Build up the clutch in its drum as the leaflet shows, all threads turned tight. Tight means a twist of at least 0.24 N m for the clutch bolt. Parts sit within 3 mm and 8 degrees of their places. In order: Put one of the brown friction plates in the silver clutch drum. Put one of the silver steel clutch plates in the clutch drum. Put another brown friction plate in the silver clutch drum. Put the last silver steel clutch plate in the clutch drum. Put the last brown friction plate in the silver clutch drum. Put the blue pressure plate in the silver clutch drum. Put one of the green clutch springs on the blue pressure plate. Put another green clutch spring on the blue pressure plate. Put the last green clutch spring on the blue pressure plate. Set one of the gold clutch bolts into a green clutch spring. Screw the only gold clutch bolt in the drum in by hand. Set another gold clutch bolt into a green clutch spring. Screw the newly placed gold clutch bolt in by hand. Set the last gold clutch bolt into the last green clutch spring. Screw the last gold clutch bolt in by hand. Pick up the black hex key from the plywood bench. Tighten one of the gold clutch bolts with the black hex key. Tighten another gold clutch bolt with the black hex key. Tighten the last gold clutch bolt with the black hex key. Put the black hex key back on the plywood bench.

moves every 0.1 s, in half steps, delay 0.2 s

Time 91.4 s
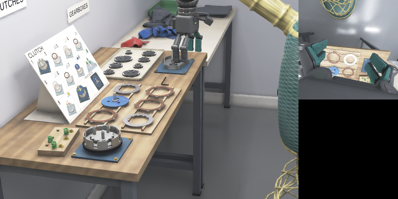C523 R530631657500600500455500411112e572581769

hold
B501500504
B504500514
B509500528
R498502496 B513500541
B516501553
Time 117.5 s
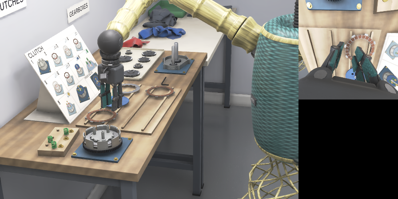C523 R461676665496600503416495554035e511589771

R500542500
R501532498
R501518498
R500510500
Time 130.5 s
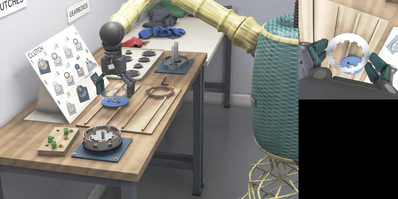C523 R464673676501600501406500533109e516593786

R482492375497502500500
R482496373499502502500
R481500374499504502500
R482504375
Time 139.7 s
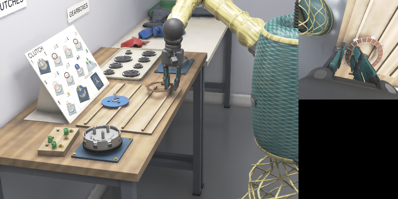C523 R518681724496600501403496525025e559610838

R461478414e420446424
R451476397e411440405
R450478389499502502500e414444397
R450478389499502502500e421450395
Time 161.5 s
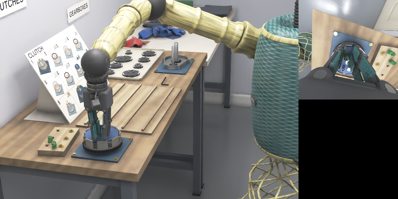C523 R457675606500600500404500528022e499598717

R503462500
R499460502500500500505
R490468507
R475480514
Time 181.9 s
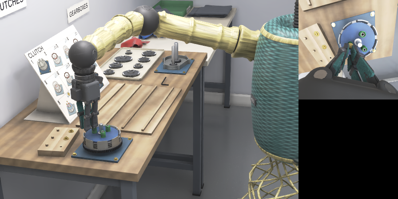C523 R447671615500600500569500428008e492615726

R493500512499590502500
R494500515500604500500e516450505
R498500516500604500500e519440501
R501500516502604501500
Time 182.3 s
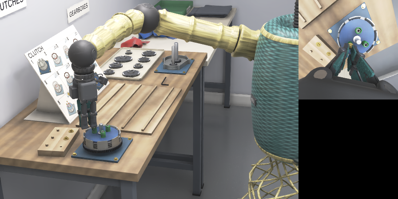C523 R446671616500600499533499406008e493613728

R505500516500604500500
R508500516500604500500
R511500513501602498500
R513500512501602498500
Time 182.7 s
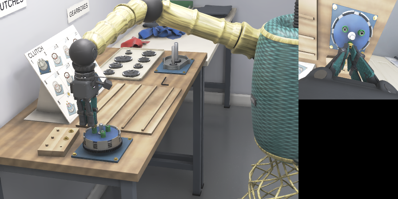C523 R446671620499600499456499410008e496603729

R516500509500600500500
R514498505500584500510e517464497
R508498503500544497506
hold
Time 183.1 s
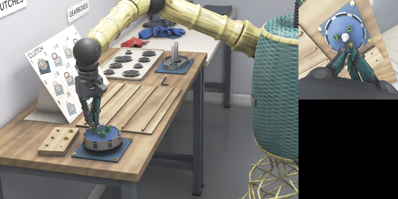C523 R448671622499600500406499465008e499596731

hold
R498498499502484501500
R492498494502442501500
R486500492500408500508
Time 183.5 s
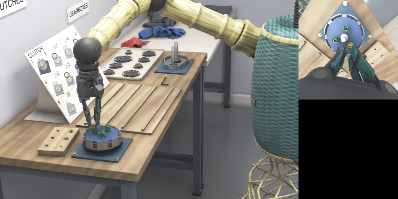C523 R449671623500600500403500475014e500594731

R486502489500398500500
R490502490500404500500
R494500488502418501500
R496504489502438501500
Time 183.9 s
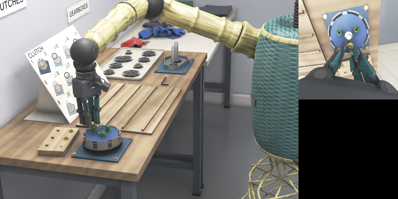C523 R446671621500600500439500421022e498600730

R498502493500468500500
hold
hold
hold
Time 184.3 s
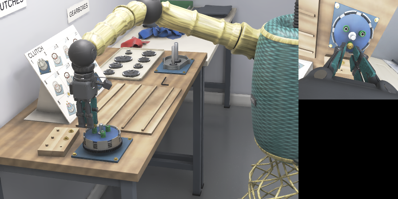C523 R445671619500600500472500404022e496605729

R512506497
R524512495
R526508499
R515502503
R484500511
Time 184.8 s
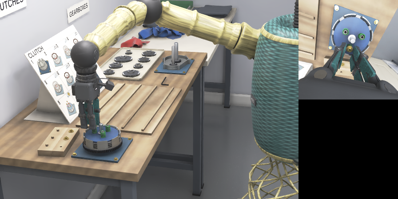C523 R448672619500600500472500404022e496605729

R458500516
R460500508
R483500493
R521498481
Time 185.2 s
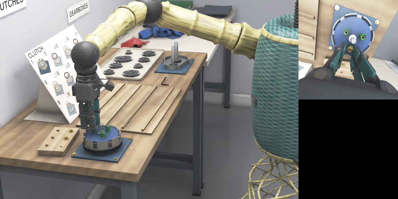C523 R446673620500600500472500404023e495606730

R547498480
R540498492
R516498509
R479500519
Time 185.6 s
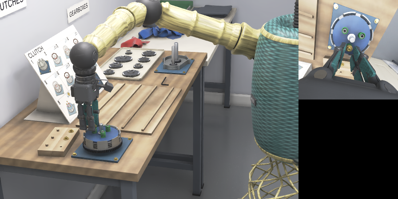C523 R446673618500600500472500404023e496605728

R454500518
R457500508
R484500491
R523498479
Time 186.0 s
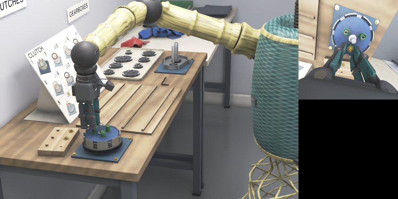C523 R446673620500600500472500404022e495606730

R547498480
R542498494
R516498509
R479500519
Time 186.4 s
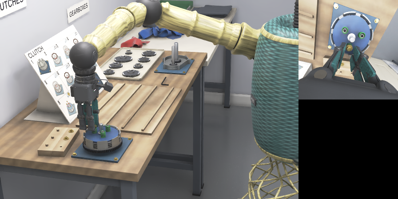C523 R448673618500600500472500404023e496605728

R454502518
R458502506
R484500491
R523498479e506486489
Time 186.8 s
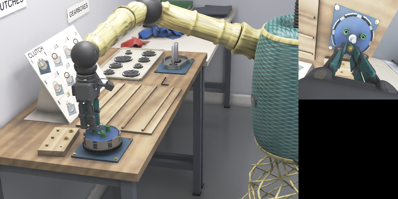C523 R445673620500600500472500404022e495606730

R549498481
R543498492
R516498509
R477500521
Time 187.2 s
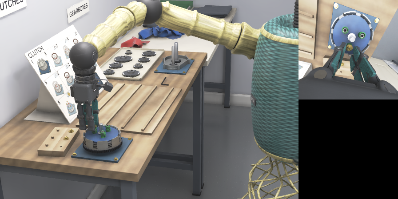C523 R448673618500600500472500404022e496604728

R454500518
R461500506
R487500491
R523500479
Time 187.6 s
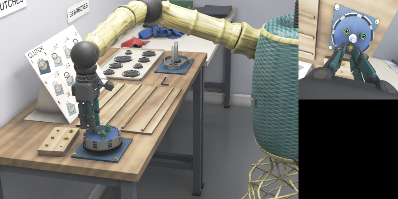C523 R445673620500600500472500404023e496605730

R546498482
R540498492
R516498509
R479500519
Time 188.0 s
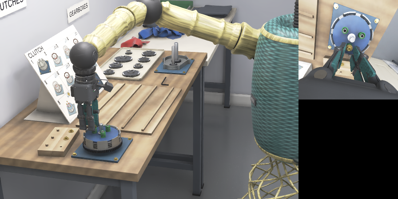C523 R448673618500600500472500404022e496604728

R454502518
R460500508
R484500491
R523498479
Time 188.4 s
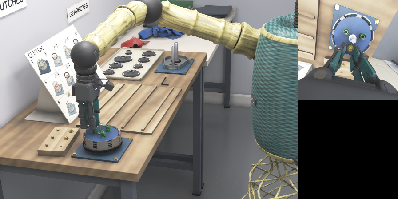C523 R445673620500600500472500404022e496605730

R547498480
R542498494
R516498509
R479500519
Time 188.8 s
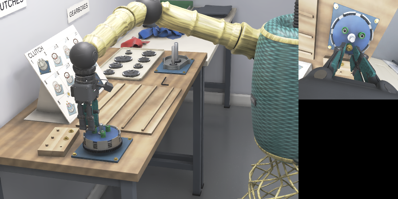C523 R448673618500600500472500404022e496605728

R454502518
R460502508
R484500491
R521498481
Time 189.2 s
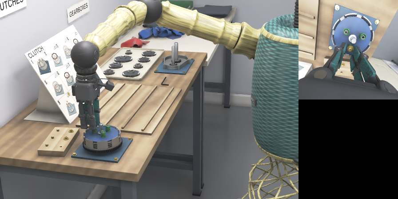C523 R446673620500600500472500404022e496605730

R544498480
R529498491
R495498506
R481494509
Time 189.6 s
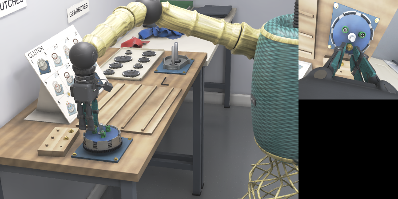C523 R447673618500600500472500404023e496605728

R488490506
hold
R500496500
R499500502
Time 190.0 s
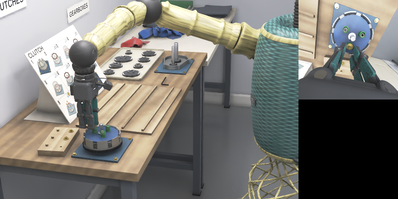C523 R446672619500600500472500404022e496605729

hold
hold
hold
R500500497500478500492
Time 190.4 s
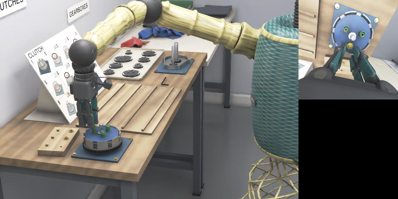C523 R446671619500600500472500404022e496604729

R499500492500454500500
R499502487500428500500
R502502484502408501500
R505502484502400501500
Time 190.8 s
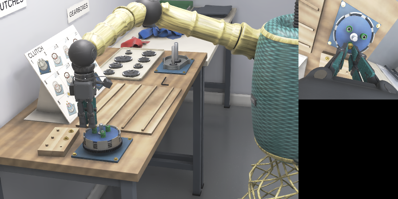C523 R446671618500600500495500400014e495606728

R505502486500406500486
R505500494500442500500
R502500497500480500500
hold
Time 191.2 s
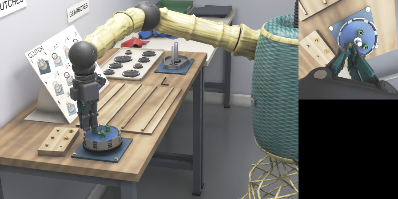C523 R446672615500600500560500420008e494611727

R500500500500506500500
R498500506500542500500
R496500509500580500500
R497500515500596500500
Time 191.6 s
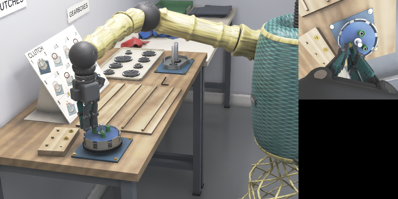C523 R446672615500600500558500419008e493612726

R499500514500600500500e511468508
R501500516500602500500
R504500515500602500500
R508500513500600500500
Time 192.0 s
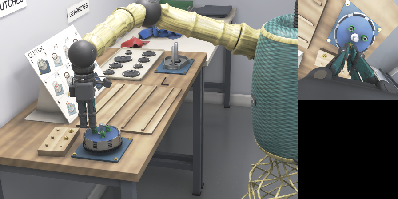C523 R446672618500600500491500400008e495607728

R509500512500592500500
R507500508501558498500
R503500502501520498500
hold
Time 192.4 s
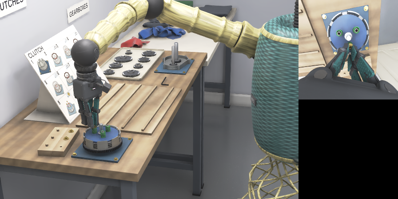C523 R447672621499600499429499430009e497601730

hold
R500498500502500501510
R500498500502498501506
R500498500500498500500
R500500500
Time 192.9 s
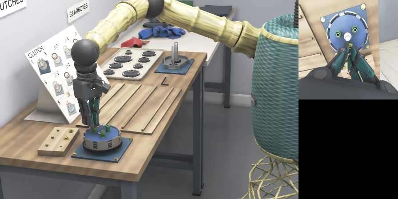C523 R447672621500600500426500432009e498600730

R500498500
R500492500
R500484500
R500478500
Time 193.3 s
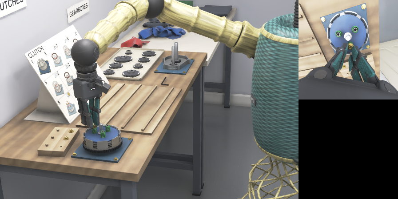C523 R447672621500600500427500432015e498600730

R499474502500500500505
R492480507500502500500
R481490519500504500500
R463502537500508500500
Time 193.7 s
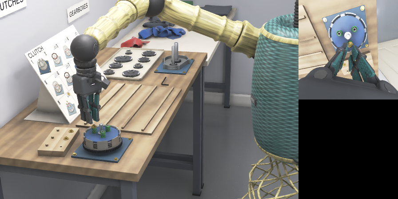C523 R447667622500600500427500432015e498598730

R447510555500514500500
R439526562500516500500
R438542561500514500500
R444546553500514500500
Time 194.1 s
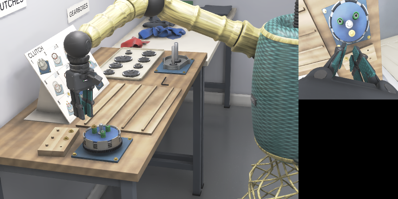C523 R439667629500600500422500437020e498599734

R454542546502512501500
R469530532502508501500
R485520517500506500500
hold
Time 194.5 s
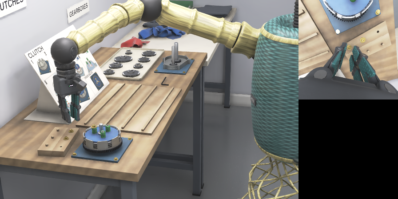C523 R427676641500600500416500445020e496605739

R499502502
R500498500
hold
hold
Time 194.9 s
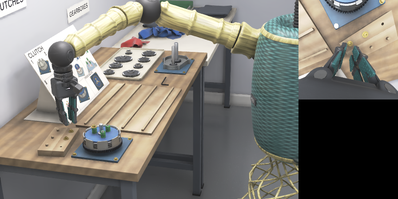C523 R425679643500600500415500448020e495607740

R505500494
R509502484
R515504473
R520506465
R521512468
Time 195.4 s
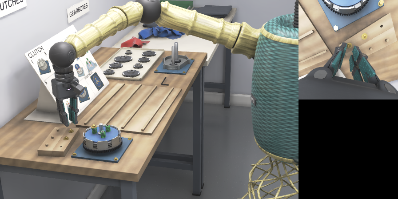C523 R426679641500600500415500448020e495607739

R516518475
R508524486
R504524495
R500518500
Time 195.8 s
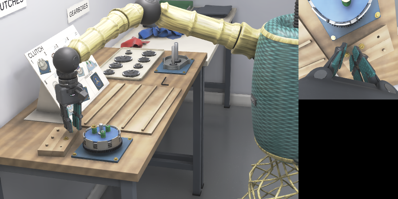C523 R430682635500600500415500448020e495607735

R500510500
R500504500
hold
R500500500500500500480
